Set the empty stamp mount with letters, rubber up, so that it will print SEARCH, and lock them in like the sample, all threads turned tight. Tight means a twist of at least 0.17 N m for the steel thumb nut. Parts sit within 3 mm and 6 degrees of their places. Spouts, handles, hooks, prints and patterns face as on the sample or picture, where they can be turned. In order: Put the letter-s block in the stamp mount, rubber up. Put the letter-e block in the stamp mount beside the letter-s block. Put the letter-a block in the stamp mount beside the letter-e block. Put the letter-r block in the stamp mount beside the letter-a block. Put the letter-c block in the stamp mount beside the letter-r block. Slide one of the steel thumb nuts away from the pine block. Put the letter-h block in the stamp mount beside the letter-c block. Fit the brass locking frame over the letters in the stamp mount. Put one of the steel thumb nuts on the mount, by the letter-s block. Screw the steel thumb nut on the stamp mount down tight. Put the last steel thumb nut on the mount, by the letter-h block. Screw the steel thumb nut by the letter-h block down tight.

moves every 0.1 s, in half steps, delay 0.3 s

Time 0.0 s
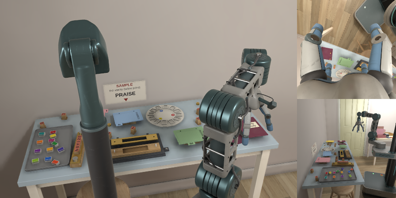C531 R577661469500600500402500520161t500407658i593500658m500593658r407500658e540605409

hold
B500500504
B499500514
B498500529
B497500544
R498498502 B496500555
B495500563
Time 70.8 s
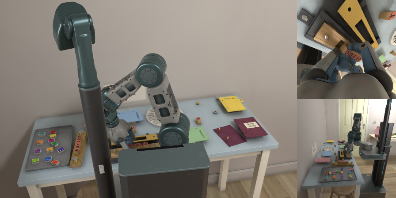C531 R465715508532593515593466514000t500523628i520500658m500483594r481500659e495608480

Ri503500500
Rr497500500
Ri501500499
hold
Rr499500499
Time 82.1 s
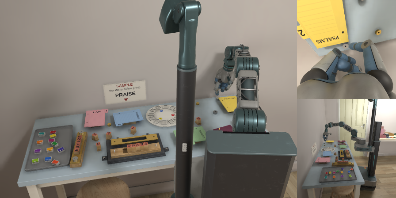C531 R593712621486598515433479571000t500523628i524500657m500483594r476500657e598638541

R498502508
R496508516
R498516520
R498524518
R498530510
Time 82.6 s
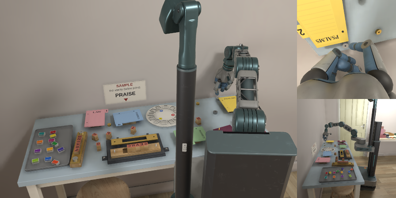C531 R593712621486598515433479571000t500523628i524500657m500483594r476500657e597638541

R502532502
R500532500
R500530500
R500528500
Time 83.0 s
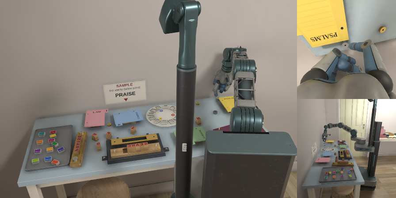C531 R592718625486598515433480571000t500523628i524500657m500483594r476500657e596643545

R500518500
R500508500
R500504500
hold
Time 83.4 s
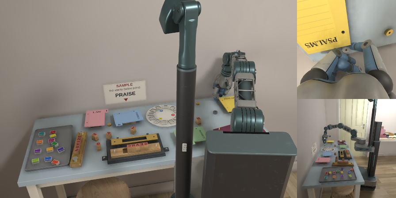C531 R592724625486598515432480571000t500523628i524500657m500483594r476500657e596645545

hold
R500502500i501500501
R500500500r500500501
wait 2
Ri497500500r503500500
hold
Rr503500500
Ri497500500r503500500
hold
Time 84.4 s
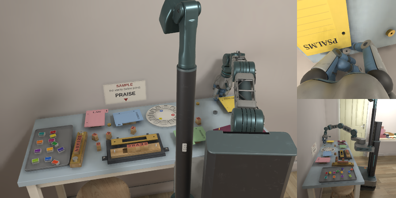C531 R592724625486598515433479571000t500523628i523500658m500483594r477500658e596645545

Ri497500500r503500500
hold
hold
hold
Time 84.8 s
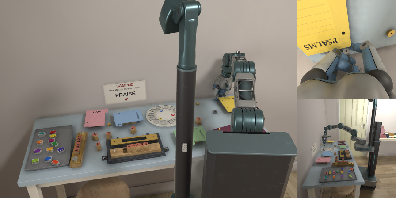C531 R592724625486598515433479571000t500523628i521500658m500483594r479500658e596645545

R500500500
hold
Ri496500499r503500498
Ri494500498r505500498
Rr506500497
R500500500i493500497
hold
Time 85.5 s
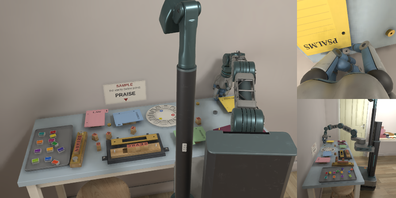C531 R592724625486598515433480571000t500523628i520500658m500483594r480500658e596645545

hold
hold
hold
hold
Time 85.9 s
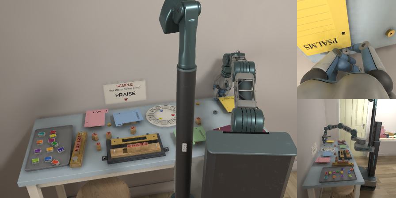C531 R592724625486598515433479571000t500523628i519500658m500483594r480500658e596645545

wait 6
R496500499
R492500498
R482500496
R472500496
R463500492
R460500487
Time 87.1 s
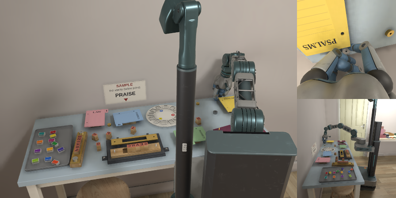C531 R591724624486598515433479571000t500523628i519500658m500483594r480500658e596644545

R460498477
R462500467
R465500457
R468498450e496472462
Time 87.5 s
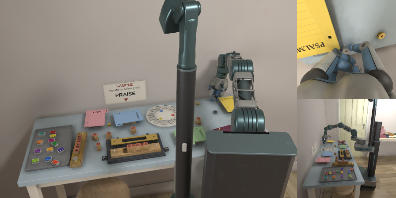C531 R584724622486598515433479571000t500523628i519500658m500483594r480500658e592640543

R475500449e499474461
R482500451
R491500457
R498498463
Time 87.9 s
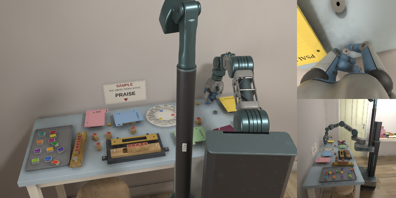C531 R577724614486598515433479571000t500523628i519500658m500483594r480500658e590635537

R503500476
R503500488
R501500496
hold
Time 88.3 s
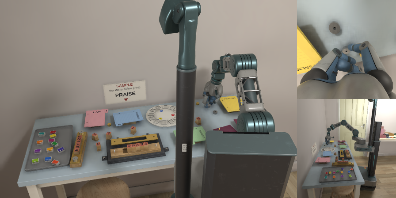C531 R575724605486598515433479571000t500523628i519500658m500483594r480500658e591630530

hold
Ri503500500r497500500
hold
hold
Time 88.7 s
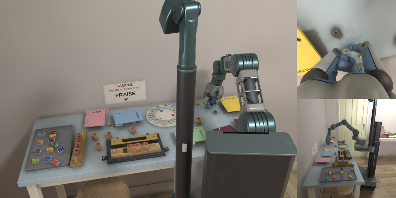C531 R575724603486598515433479571000t500523628i519500658m500483594r480500658e591629529

Ri503500500r498500500
hold
hold
Rr500500499
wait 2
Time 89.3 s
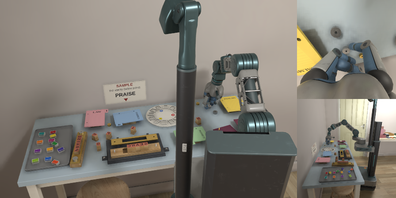C531 R575724603486598515433479571000t500523628i524500658m500483594r476500657e591629529

R500492500
R500480500
R498454498500502500500r499500500
R497430493498508500500
R490422481498528500500
R480432469497548497500
R469456454493568496500
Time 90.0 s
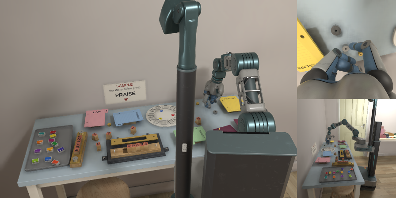C531 R575718603486598515434479572000t500523628i524500658m500483594r476500657e591625526

R463478444491582496500
R464494441488590497500
R465498439488592499500
R464500441489592502500
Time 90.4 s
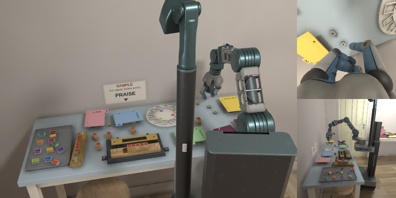C531 R571706597492598516459482589000t500523628i524500658m500483594r476500657e587618519

R464500441489590502500e484492480
R466500441489590504500
R468500441490590506500
R468500443492586506500
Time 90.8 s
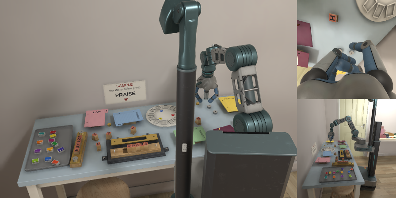C531 R564705584502599510523490597000t500523628i524500658m500483594r476500657e581613513

R471500448494576507500
R479500465495556505500
R488502481497532503500
R495508493498514502500
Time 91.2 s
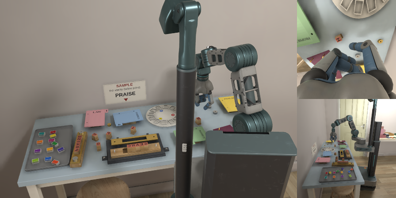C531 R556705570502600502581497558000t500523628i524500658m500483594r476500657e580611507

R498514498
R500514500
R500512500
hold
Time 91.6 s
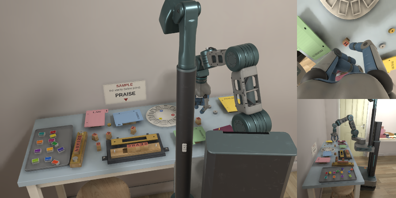C531 R554706566500600500592500540000t500523628i524500658m500483594r476500657e580610506

hold
hold
R500504500
R500512500
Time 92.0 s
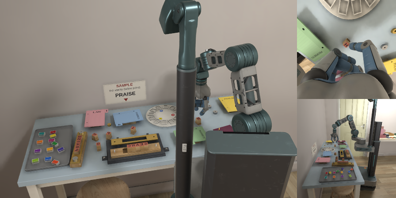C531 R554708566500600499592500540000t500523628i524500658m500483594r476500657e579611507

R500526498502498500500
R500540498
R500546500
R500546500
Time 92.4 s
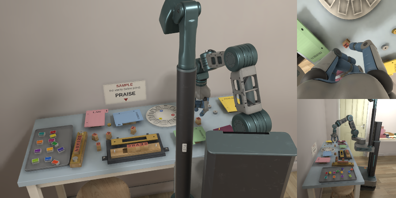C531 R554710566500600500592500540000t500523628i524500658m500483594r476500657e579611508

R500532500
R500518498
R500506500
hold
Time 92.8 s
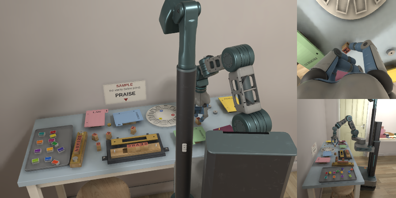C531 R554720566500600500591500540000t500523628i524500658m500483594r476500657e577613512

hold
hold
Ri497500500r503500500
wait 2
Ri497500500r503500500
Ri497500500
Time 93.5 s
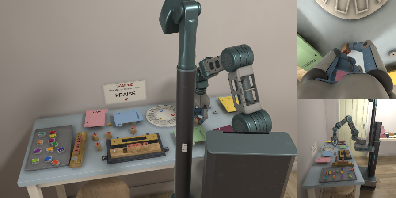C531 R554721566500600500591500540000t500523628i523500658m500483594r476500657e577613512

Ri497500500r503500500
Ri496500499r503500500
Ri496500499
Rr503500500
Ri496500499
Rr503500500
Ri495500499
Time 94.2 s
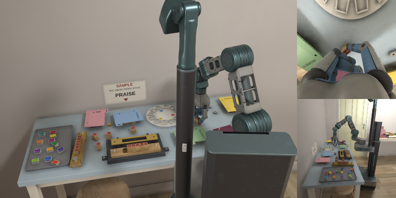C531 R554721566500600500591500540000t500523628i518500658m500483594r481500658e577613512

Ri495500498
R500498500i493500497r504500499
R500490500
R498470500500498500500
R497444497
R486434491500486500500
R466440478500468500500
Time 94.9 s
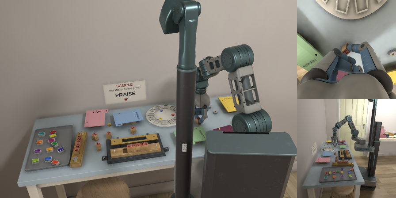C531 R554720566500600500591500540000t500523628i517500658m500483594r480500659e577613512

R439458463498446500500
R417480448498428500500
R407494442500418500500
R401500439500414500500
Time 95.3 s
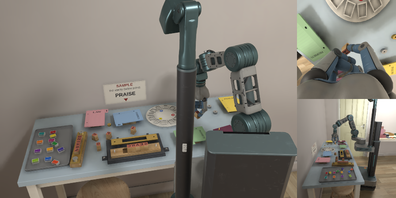C531 R549706563500600501584500555000t500523628i517500658m500483594r480500660e578609504

R401500439500412500500
R401502439498412500500
R402500437498412500500
R401500439500412500500e457510498
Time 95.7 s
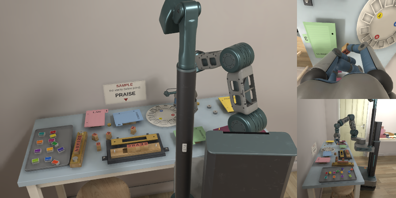C531 R531705552500600501545499589000t500523628i517500658m500483594r480500660e573608502

R401500439500412500500
R404500437500414502500
R399500438498412502500
R401500439498412500500
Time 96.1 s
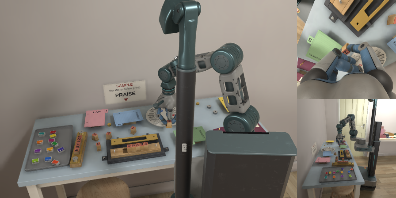C531 R510705539500600500481500598000t500523628i517500658m500483594r480500660e564609501

R403500439500412500500
R403500439500414502500
R403500439500414502500
R407500442500416500500
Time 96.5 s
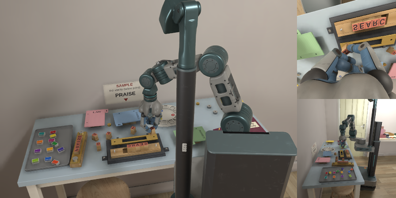C531 R490705526501600500426501567000t500523628i517500658m500483594r480500660e551611501

R419500449500428500500
R441500464500448502500
R466500478500468502500
R486500491
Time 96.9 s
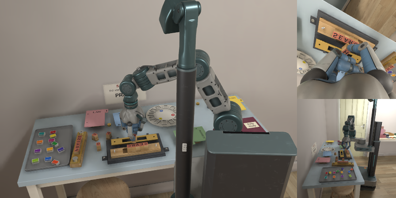C531 R469705513501600500401501510000t500523628i517500658m500483594r480500660e535614500

hold
hold
hold
hold
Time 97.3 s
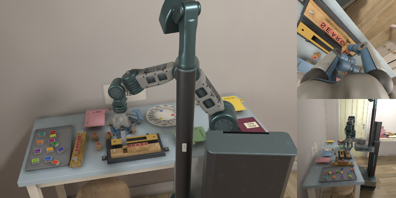C531 R460705507500600500401500483000t500523628i517500658m500483594r480500660e528616499

R500500500502500500500
R500500498504498501500
R501500496508498502500
R501500494510500502500
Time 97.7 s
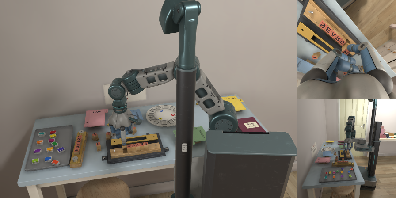C531 R460705508500600500401500484000t500523628i517500658m500483594r480500660e528616499

R501500496508500502500
hold
hold
hold
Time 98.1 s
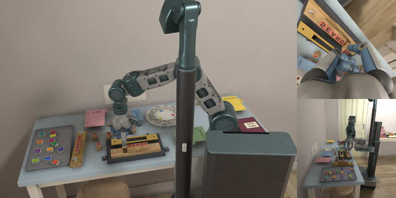C531 R460705507499600506401500483000t500523628i517500658m500483594r480500660e529615496

R502500498502500500500
R502502498
R502504500
R500508500500498500500
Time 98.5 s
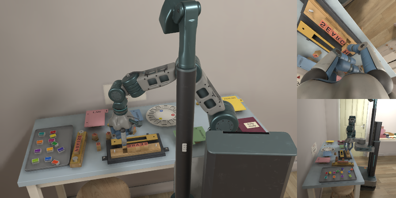C531 R460705507498600506401500483000t500523628i517500658m500483594r480500660e529615496

R500512500
R500516500
R500520500
R500520500
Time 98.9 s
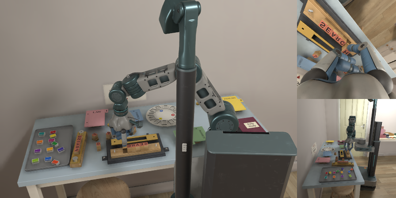C531 R461707507498600507402500482000t500523628i517500658m500483594r480500660e528615496

R500518500
R502518500
R502520498
R500518498
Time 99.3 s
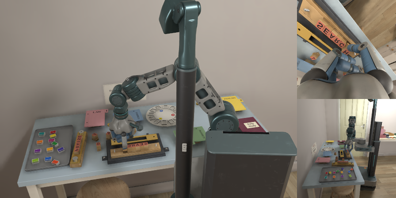C531 R460711507498600507402500482000t500523628i517500658m500483594r480500660e527616496

R498514500
R500510500
hold
R500502500
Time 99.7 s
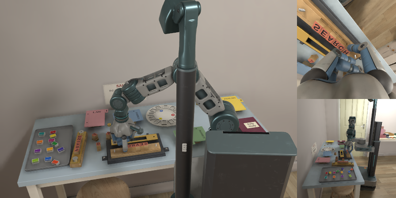C531 R461714507498600507402500482000t500523628i517500658m500483594r480500660e526617496

hold
hold
Ri503500500r497500500
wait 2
Ri503500500r498500500
hold
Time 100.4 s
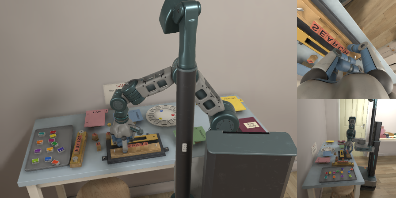C531 R460715507498600507402500482000t500523628i518500658m500483594r478500660e526618496

Ri503500500r498500500
Ri503500500r497500500
hold
Ri502500499
Rr500500499
Ri501500500
hold
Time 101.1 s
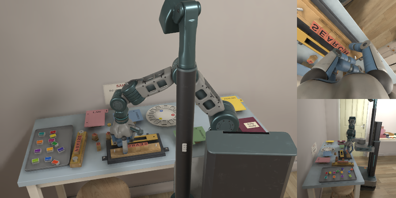C531 R460715507498600507402500482000t500523628i523500658m500483594r474500660e526618496

Rr501500499
R500496500
R500488500r501500499
R500480500
R502476500
R502474500
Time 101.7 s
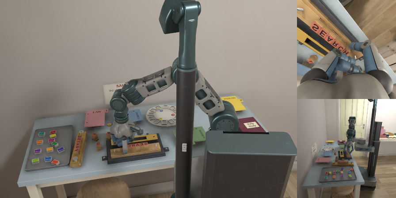C531 R460715507498600507402500482000t500523628i524500658m500483594r475500658e526618496

R500474500
R500480500
R500490500
hold
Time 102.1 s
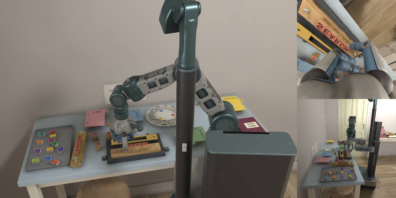C531 R461710507498600507402499482000t500523628i524500658m500483594r476500658e527616496

hold
hold
R502496502t500471522i507500500m500525552r493500500
R503490505500496500500t500437529i519500500m500556563r481500500
R508486518498482500500t500436523i523500500m500556556r477500500
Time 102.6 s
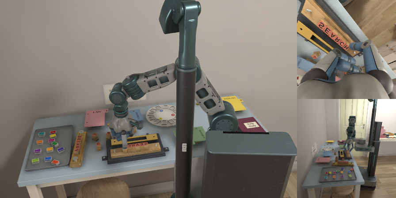C531 R461708507498600507402499482000t500523628i524500658m500483594r476500658e528615496

R516484537497464497500m500551535
R527490562495444497500t500483501m500531509
R534496575495428497500e525504532
R536500578495426497500e523512534
